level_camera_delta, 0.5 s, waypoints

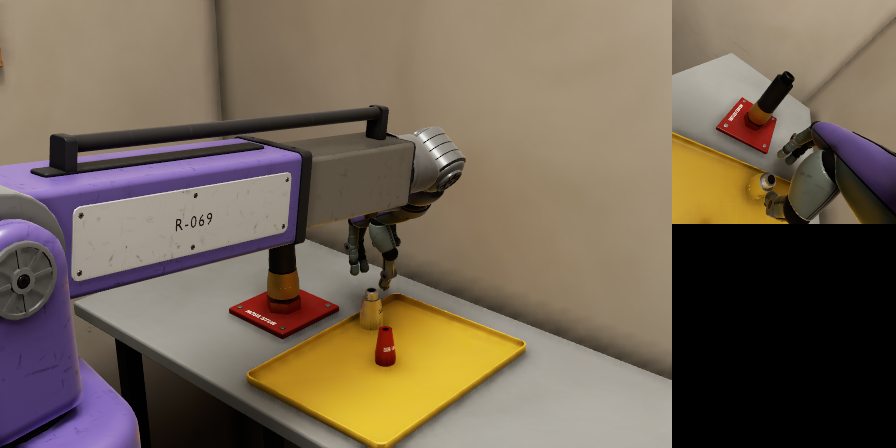R 44 595 1235, 0 100 0, -55 0 83, 44, tips 14 18 122, 24 77 123, 6 77 123, -9 32 79, -18 32 70. Base. Camera 1483, 0 39 92, 100 1 0

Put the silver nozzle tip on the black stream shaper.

R501558499500500500501t500500500i500500500m500500500r500500499l500500501 B500500500
